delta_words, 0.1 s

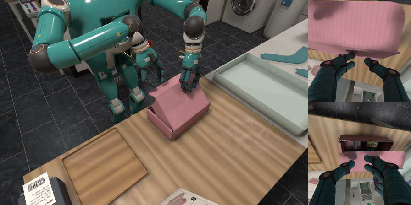R 2 487 540, 36 92 -19, 66 -11 74, 21, tips 0 -20 145, 12 18 147, -12 18 146. L 146 510 534, 5 96 -29, 76 15 63, 22, tips 0 20 145, 12 -19 147, -12 -18 147. Base. Camera 1480, -1 75 66, 100 2 0

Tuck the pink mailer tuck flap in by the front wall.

R right 2 down 17 away 9 tipleft 1t500500500i500500500m500500500 L left 1 down 1 away 1 tipaway 0 close 1t500500500i500502499m500500500 B500500500
